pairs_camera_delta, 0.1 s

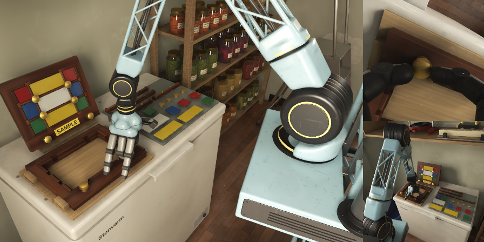R -183 107 1089, -5 81 58, -26 55 -79, 20, tips 0 -25 158, 30 114 166, 0 18 160, -30 115 165. Base. Camera 1649, 4 -81 -58

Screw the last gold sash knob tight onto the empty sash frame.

position x=+1 y=+1 z=+0 rotation rx=-1.4 ry=+24.5 rz=+17.2 grip=-15 thumb thumb_x=+0 thumb_y=+4 thumb_z=-1 index index_x=+0 index_y=+5 index_z=-4 middle middle_x=+0 middle_y=-5 middle_z=-2 ring ring_x=+0 ring_y=-1 ring_z=+1 | base forward=+0 left=+0 turn_left=+0.0
